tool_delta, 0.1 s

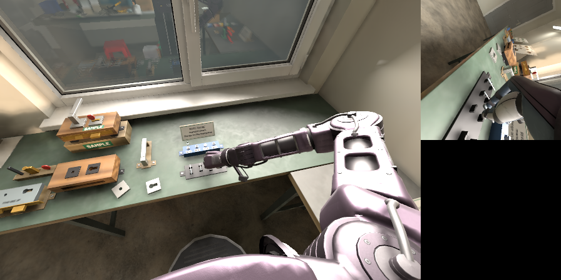R -1 571 315, -12 91 40, -99 -7 -14, 0, tips 12 33 105, 13 47 106, 5 37 57, -8 34 51, -18 33 46. Base. Head -14 52. Camera 1372, 0 79 62, 100 0 0

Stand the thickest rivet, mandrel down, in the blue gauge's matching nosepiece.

R486504490496515515501t501508498i501491498m500500500r500500501l501500500 B500500500 E501500
